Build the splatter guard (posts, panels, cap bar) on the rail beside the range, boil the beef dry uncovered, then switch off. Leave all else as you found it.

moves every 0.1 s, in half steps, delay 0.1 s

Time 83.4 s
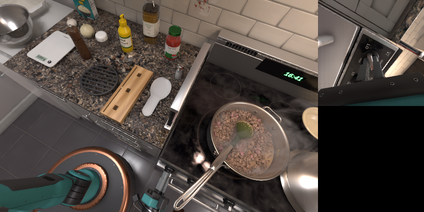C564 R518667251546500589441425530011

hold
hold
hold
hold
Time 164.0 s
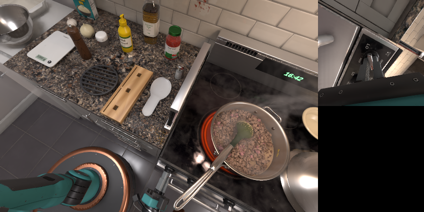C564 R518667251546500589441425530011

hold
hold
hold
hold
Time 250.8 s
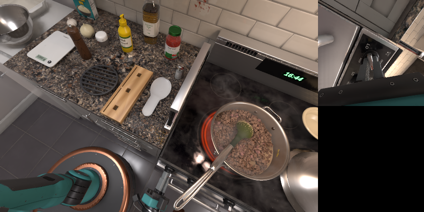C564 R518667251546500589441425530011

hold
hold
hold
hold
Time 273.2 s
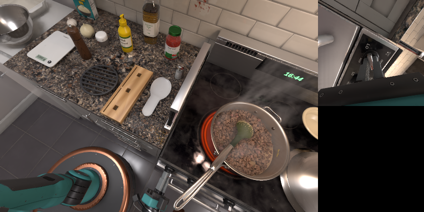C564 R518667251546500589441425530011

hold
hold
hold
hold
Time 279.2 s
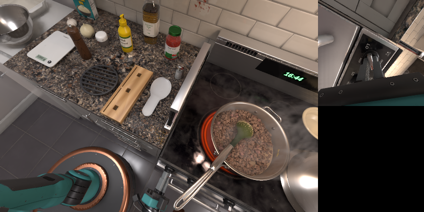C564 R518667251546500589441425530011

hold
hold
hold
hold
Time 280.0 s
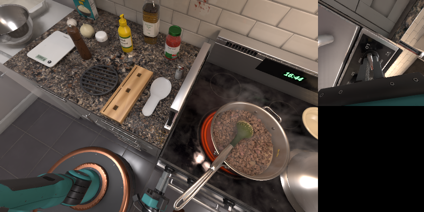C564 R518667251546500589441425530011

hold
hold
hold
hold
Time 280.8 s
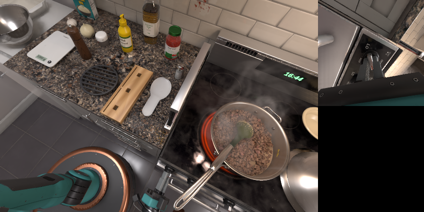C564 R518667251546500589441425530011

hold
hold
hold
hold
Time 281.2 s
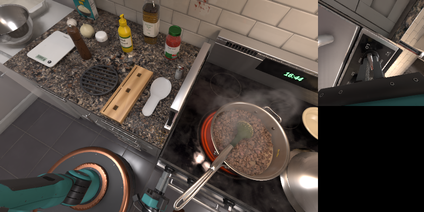C564 R518667251546500589441425530011

hold
hold
hold
hold
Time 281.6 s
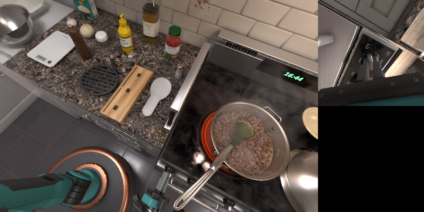C564 R518667251546500589441425530011

hold
hold
hold
hold
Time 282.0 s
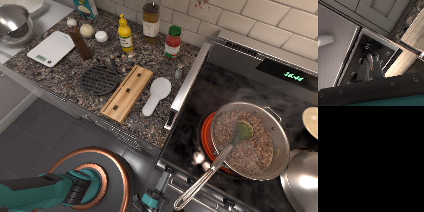C564 R518667251546500589441425530011

hold
hold
hold
hold
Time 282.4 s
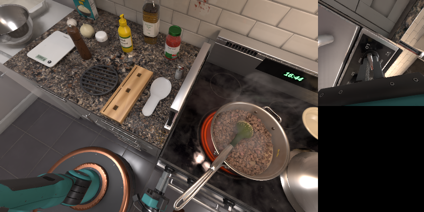C564 R518667251546500589441425530011

hold
hold
hold
hold
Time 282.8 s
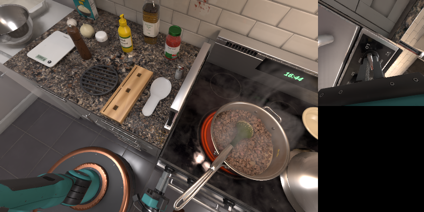C564 R518667251546500589441425530011

hold
hold
hold
hold
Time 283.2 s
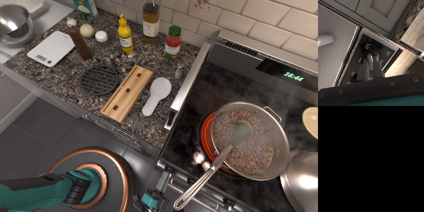C564 R518667251546500589441425530011

hold
hold
hold
hold
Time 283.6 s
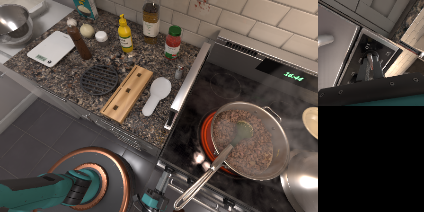C564 R518667251546500589441425530011

hold
hold
hold
hold
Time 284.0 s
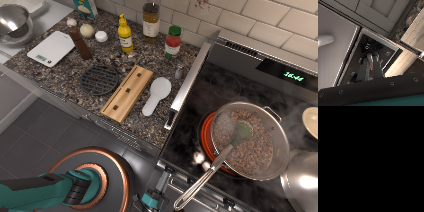C564 R518667251546500589441425530011

hold
hold
hold
hold
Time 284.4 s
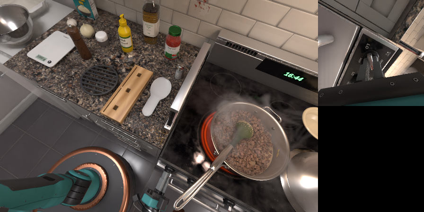C564 R518667251546500589441425530011

hold
hold
hold
hold
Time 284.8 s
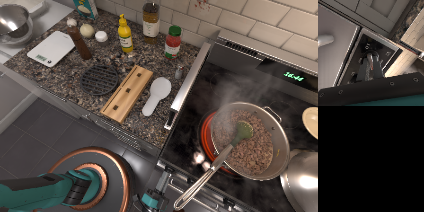C564 R518667251546500589441425530011

hold
hold
hold
hold
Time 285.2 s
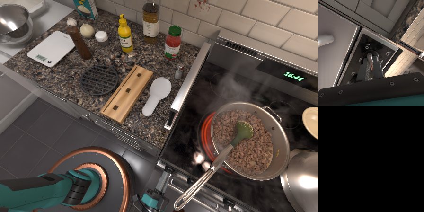C564 R518667251546500589441425530011

hold
hold
hold
hold
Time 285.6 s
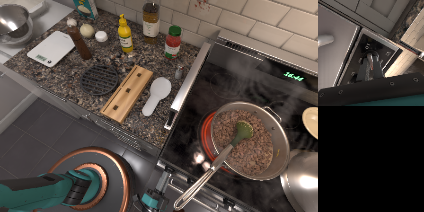C564 R518667251546500589441425530011

hold
hold
hold
hold
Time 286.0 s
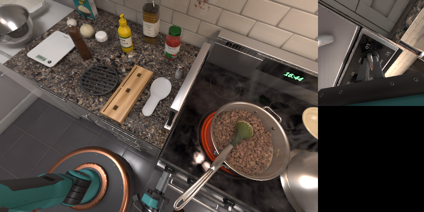C564 R518667251546500589441425530011

hold
hold
hold
hold
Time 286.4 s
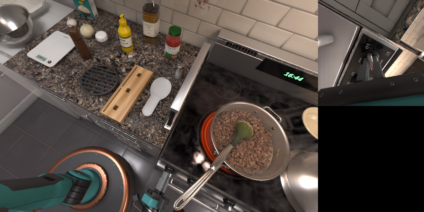C564 R518667251546500589441425530011

hold
hold
hold
hold
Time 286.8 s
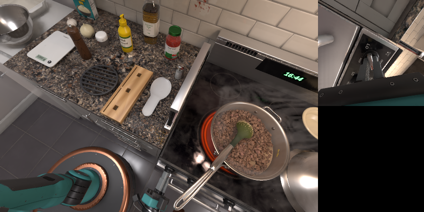C564 R518667251546500589441425530011

hold
hold
hold
hold
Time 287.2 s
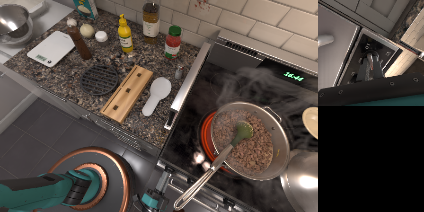C564 R518667251546500589441425530011

hold
hold
hold
hold
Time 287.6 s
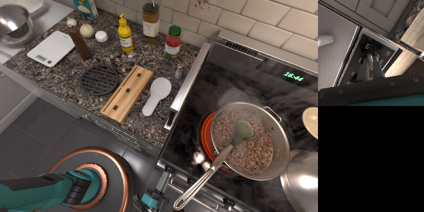C564 R518667251546500589441425530011

hold
hold
hold
hold
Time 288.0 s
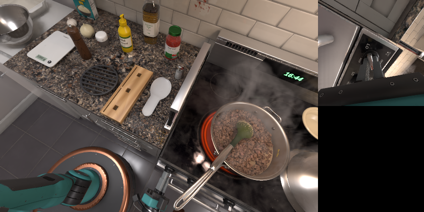C564 R518667251546500589441425530011

hold
hold
hold
hold
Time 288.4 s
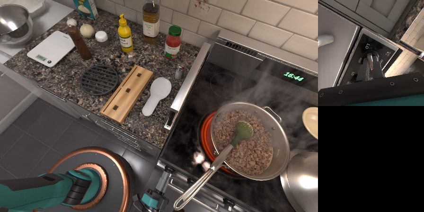C564 R518667251546500589441425530011

hold
hold
hold
hold
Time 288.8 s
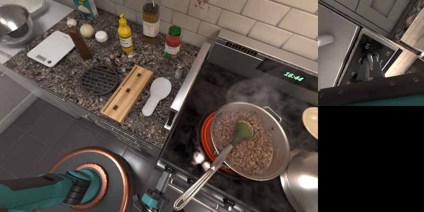C564 R518667251546500589441425530011

hold
hold
hold
hold
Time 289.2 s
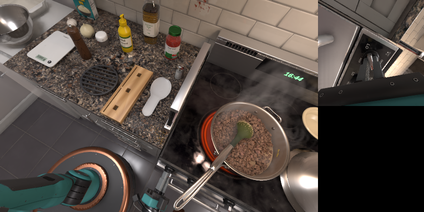C564 R518667251546500589441425530011

hold
hold
hold
hold
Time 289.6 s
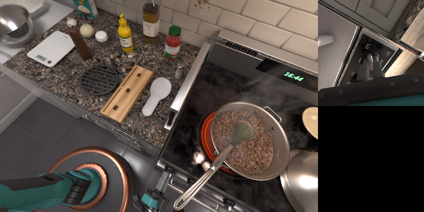C564 R518667251546500589441425530011

hold
hold
hold
hold
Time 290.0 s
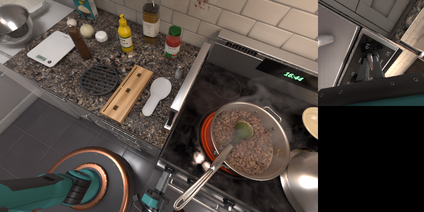C564 R518667251546500589441425530011

hold
hold
hold
hold
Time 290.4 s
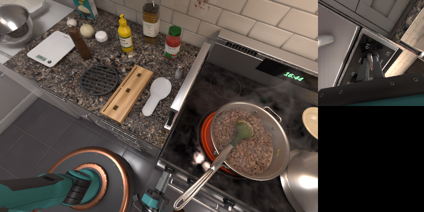C564 R518667251546500589441425530011

hold
hold
hold
hold
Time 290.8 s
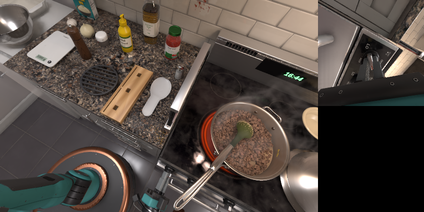C564 R518667251546500589441425530011

hold
hold
hold
hold
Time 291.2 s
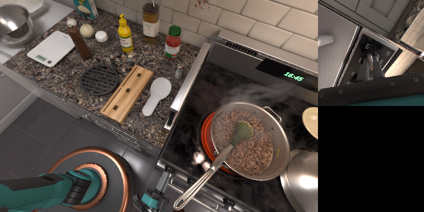C564 R518667251546500589441425530011

hold
hold
hold
hold
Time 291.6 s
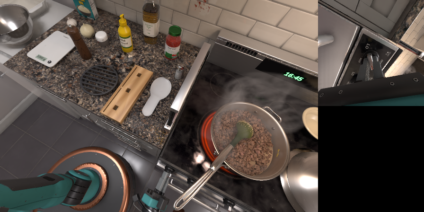C564 R518667251546500589441425530011

hold
hold
hold
hold
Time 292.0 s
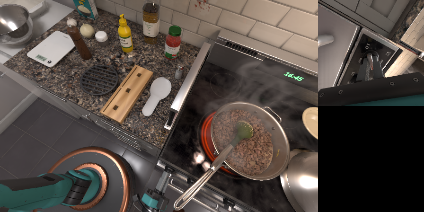C564 R518667251546500589441425530011

hold
hold
hold
hold
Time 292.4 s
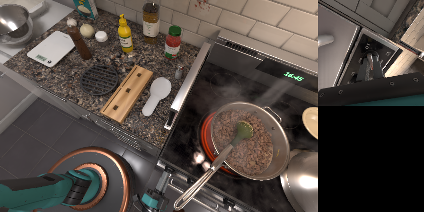C564 R518667251546500589441425530011

hold
hold
hold
hold
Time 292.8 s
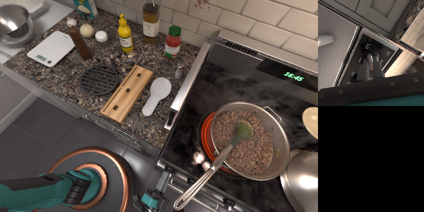C564 R518667251546500589441425530011

hold
hold
hold
hold
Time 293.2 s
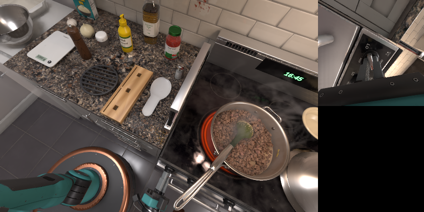C564 R518667251546500589441425530011

hold
hold
hold
hold
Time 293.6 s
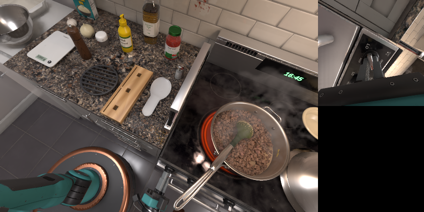C564 R518667251546500589441425530011

hold
hold
hold
hold
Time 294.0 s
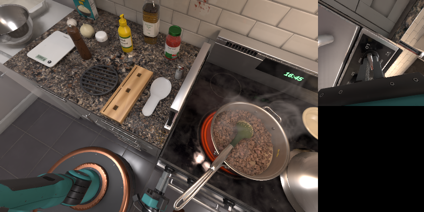C564 R518667251546500589441425530011

hold
hold
hold
hold
